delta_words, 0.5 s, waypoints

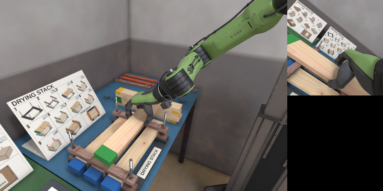R -10 395 515, -12 99 8, -88 -15 46, 52, tips 16 14 125, 24 81 126, 6 81 125, -10 43 55. Base. Camera 609, 1 50 87, 100 -3 0

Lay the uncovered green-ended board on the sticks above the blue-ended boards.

R right 2 down 75 away 5 tipnear 3 ccw 1 tipright 4 close 15t501529494i499486498m499485497r500500500 B500500500
